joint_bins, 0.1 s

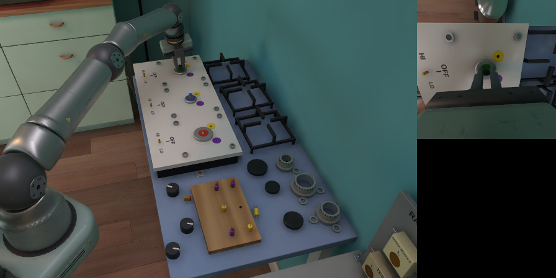R joints -12 76 -25 25 25 71 134, 810 94 85, 17 2 -99, 73 -68 11, 14. Torso joints 559. Base. Camera -192 -582 854, 63 35 -69, 48 -88 0

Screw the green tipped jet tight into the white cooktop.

127 128 124 129 131 128 168 25 128 128 128 128
